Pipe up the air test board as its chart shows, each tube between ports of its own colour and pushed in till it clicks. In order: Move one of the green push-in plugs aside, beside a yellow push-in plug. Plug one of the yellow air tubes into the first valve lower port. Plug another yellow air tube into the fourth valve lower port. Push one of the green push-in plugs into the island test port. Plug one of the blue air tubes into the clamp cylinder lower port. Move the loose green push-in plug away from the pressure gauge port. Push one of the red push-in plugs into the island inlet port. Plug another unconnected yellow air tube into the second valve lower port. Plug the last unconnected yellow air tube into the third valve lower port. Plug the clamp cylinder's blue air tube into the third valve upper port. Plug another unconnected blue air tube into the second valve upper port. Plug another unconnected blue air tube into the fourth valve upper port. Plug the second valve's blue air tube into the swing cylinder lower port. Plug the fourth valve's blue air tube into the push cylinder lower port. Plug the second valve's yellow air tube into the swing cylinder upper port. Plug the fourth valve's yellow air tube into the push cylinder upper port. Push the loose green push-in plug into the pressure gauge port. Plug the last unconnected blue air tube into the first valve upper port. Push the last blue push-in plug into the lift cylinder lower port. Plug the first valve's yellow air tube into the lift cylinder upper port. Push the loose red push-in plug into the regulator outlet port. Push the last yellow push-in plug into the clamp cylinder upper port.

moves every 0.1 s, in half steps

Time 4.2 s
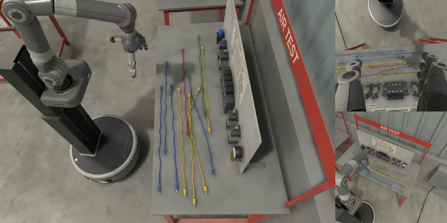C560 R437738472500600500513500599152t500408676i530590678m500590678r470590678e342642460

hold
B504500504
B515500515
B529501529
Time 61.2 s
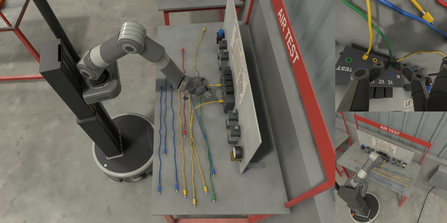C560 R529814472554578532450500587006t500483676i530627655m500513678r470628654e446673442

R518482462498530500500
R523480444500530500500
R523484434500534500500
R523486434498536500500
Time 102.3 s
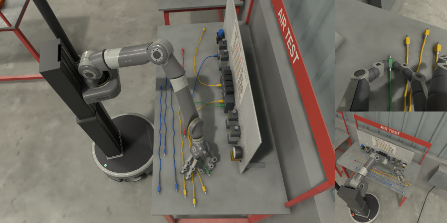C560 R521834355522575438406499465008t500482676i530620661m500513678r470627655e470710456

Ri500492506
Ri500494504r500493506
Ri500496503r500493506
Rr500493506
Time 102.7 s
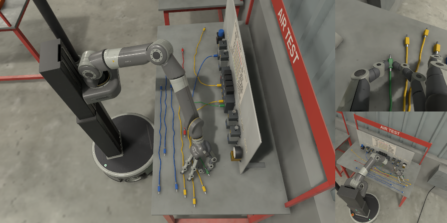C560 R520834355521576438406498466006t500483676i530607671m500513678r470626656e470709455

hold
Ri500500499r500493506
Ri500507495r500501499
Ri500510492
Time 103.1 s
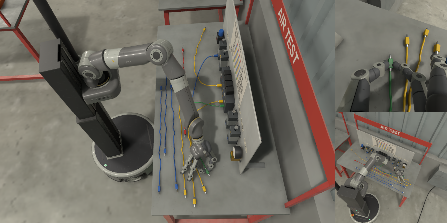C560 R520834355521576438406498466006t500483676i530609669m500513678r470626656e470709454

Rt500531483i500513490
Ri500506495
Ri500507494
Ri500506494
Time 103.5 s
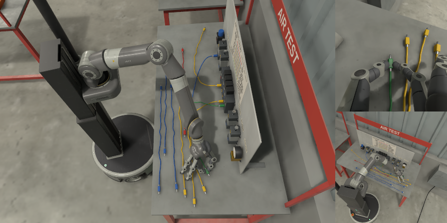C560 R521834355522576438406499466006t500483675i530618663m500513678r470627654e470710455

Ri500506494
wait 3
R502494498
R506478494
R518468480500496498500
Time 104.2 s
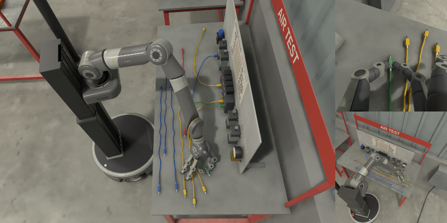C560 R521832355522576438406499466006t500483675i530619662m500513678r470627655e469707454

R534466464498490502500
R549480449498488504500e479492416
R557492435498486502500e477512402
R559498429500484502500e471526394
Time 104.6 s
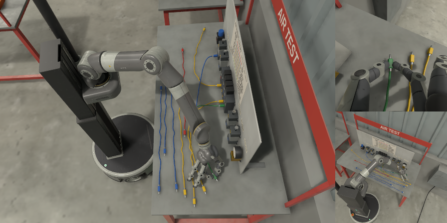C560 R531828344525575439410496458006t500483675i530619662m500513678r470627655e465706436

R557494425500484502500
R551496423500484500500
R545500423500486498500
R535512434500488496500
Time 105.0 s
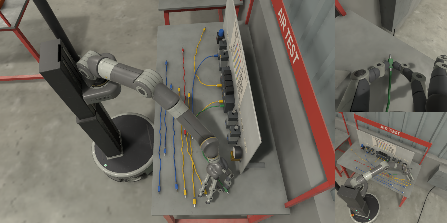C560 R543827327530576442415494448006t500483675i530619662m500513678r470627655e457717413

R525524450502490494500
R514530472504494492500
R506530488504498492500
R502520500
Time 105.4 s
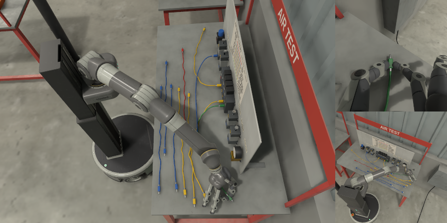C560 R546833320535576446417499445006t500483675i530619662m500513678r470627655e453728405

R502508502
hold
hold
hold
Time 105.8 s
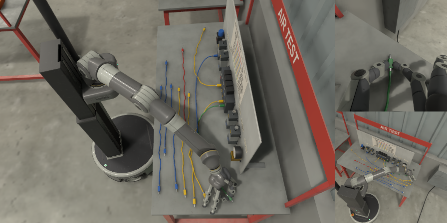C560 R546834320536576446417500444006t500483675i530619662m500513678r470627655e453729405

hold
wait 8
R500498500t500516493i500503497m500475488
Rt500501500i500501500m500499500
R500496500t500499500m500501500
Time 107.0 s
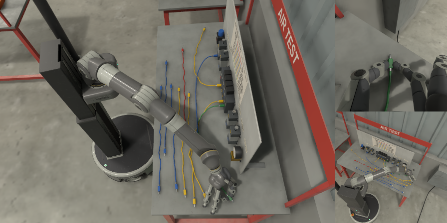C560 R546834320536576446417500444008t500483676i530618663m500514678r470627655e453728405

Rt500497500i500501499m500502500
R500496500t500497499i500499501m500502499
R500496500t500495499i500501500m500505499
R500494500t500496500i500503497r500499501
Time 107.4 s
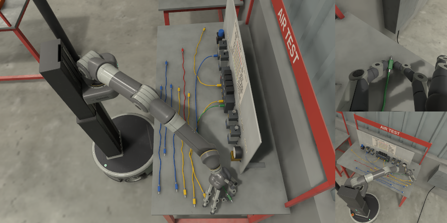C560 R546833320536576446417500444015t500479675i530619662m500517678r470627655e453728405

R498492502t500498500i500504496r500498502
R496478506500502500500t500499501i500505496
R494462516500506500500
R486452538500508500500
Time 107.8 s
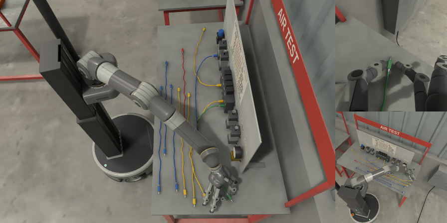C560 R546828321535576445416500446021t500477676i530621661m500521678r470625657e453722407

R473454560500512500500i500504496
R463460578500514500500e531412592
R455468589500516502500i500504497
R453474595500516502500i500505496
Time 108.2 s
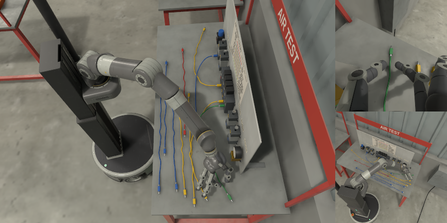C560 R538819338531575442411501454021t500476676i530622660m500521678r470625657e459703426

R451482595500516502500i500503497
R451490595500518502500
R451496597500518502500
R451500597500516504500i500503497
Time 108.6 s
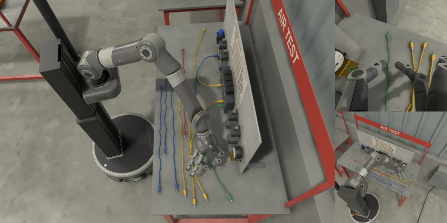C560 R527816359524575439406502466021t500476676i530622659m500521678r470625657e463693450

R451502597500516504500
R451502597500516502500e495484594
R451502597500516502500
R451502599500516502500
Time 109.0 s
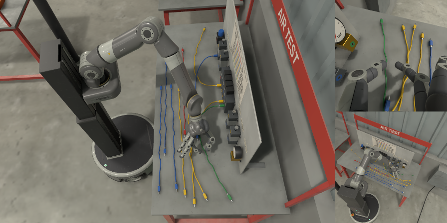C560 R516816380516576437403501477021t500476676i530622659m500521678r470625657e461688471

R451502597500516502500
R451506597498516502500
R453508597498516504500
R453508597500516504500
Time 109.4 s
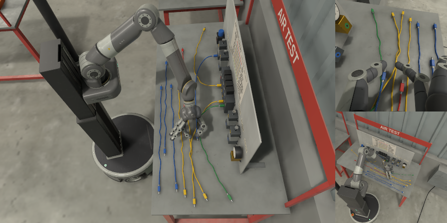C560 R505817402508575435401501488021t500476676i530622659m500521678r470625657e457685487

R453510595502516502500
R457516585500516502500
R465522574500516502500e494502524
R475530552500512502500e504510508
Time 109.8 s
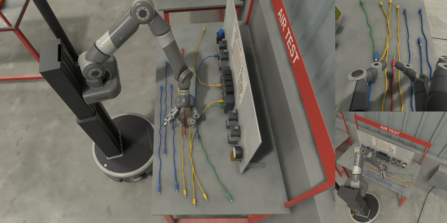C560 R496820421501575434400501500021t500476676i530622659m500521678r470625657e453683496

R486530528500508502500e512514498
R494520512
R500508504502502500500
R500500502
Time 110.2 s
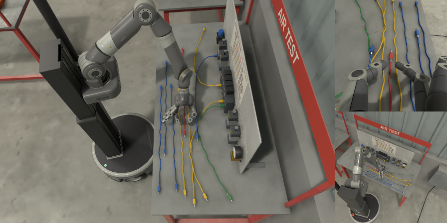C560 R494824425498575434400500504021t500476676i530622659m500521678r470625657e455686496

R500498500
R500502498
R498510486
R494516472
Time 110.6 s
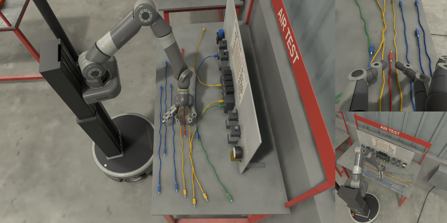C560 R494824424498576435400500504021t500476676i530622659m500521678r470625657e455686495

R494526466
R494532468
R494526476
R494518484
